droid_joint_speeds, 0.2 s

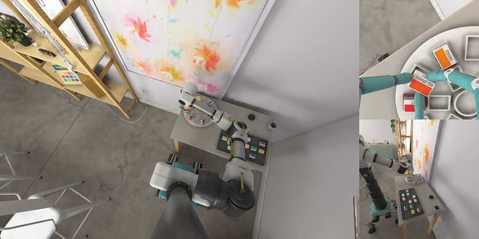R joints 61 7 -80 89 60 -95 144, 530 109 56, 0 0 -100, 41 -91 0, 25, tips 0 -18 199, 17 10 199, -17 10 199. Torso joints 430. Base. Camera 37 14 1129, 34 11 -93, 31 -95 0

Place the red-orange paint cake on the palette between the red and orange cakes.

[0.00, 0.00, 0.00, 0.00, 0.00, 0.00, 0.00, 0.94, 0.000, 0.000, 0.000, 0.000, 0.000, 0.000, 0.000, 0.000, 0.000, 0.000, 0.000, 0.000, 0.00]
